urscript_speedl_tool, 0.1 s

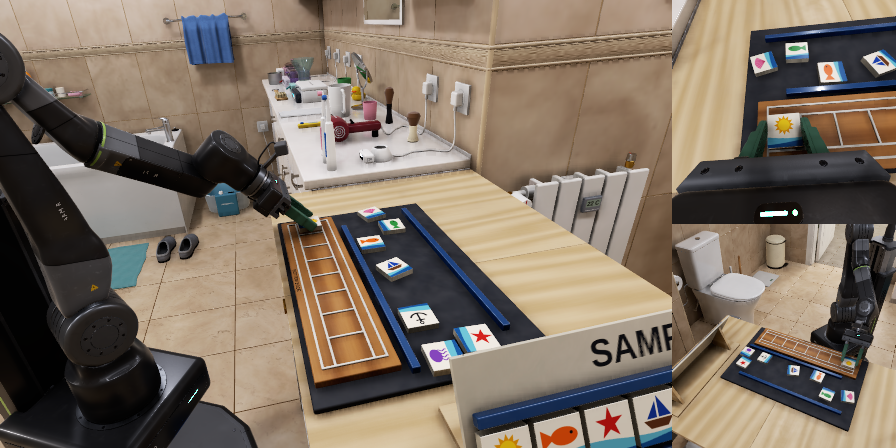R -82 385 785, 68 72 15, 22 0 -98, 47. Base. Camera 430, -3 45 89, 100 6 0

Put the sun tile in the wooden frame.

speedl(in_tool([-0.004, 0.007, 0.013, 0.00, 0.00, 0.00]), a=5)
rq_move(169)
set_base([0.000, 0.000, 0.00])
